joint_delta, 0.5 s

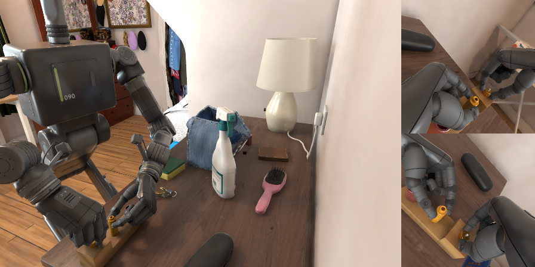R joints 85 63 -95 109 -115 44 -153, 503 -246 62, 0 1 -100, 89 46 0, 4, tips 15 33 124, 16 61 126, 7 44 70, -10 40 61, -21 40 55. L joints 37 6 -49 84 53 -32 49, 491 -182 58, -19 -90 -39, -98 20 0, 5, tips 15 -31 124, 16 -59 125, 6 -44 71, -10 -40 62, -21 -39 56. Torso joints 237. Base. Camera 925 -401 472, -56 72 -40, 79 61 -2

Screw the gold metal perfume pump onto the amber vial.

R500500500500500500500496t501511496i502489497m500500495r500501497l500500497 L500500500500500500500495t502488496i502511496m500500494r500499496l500499497 B500500500
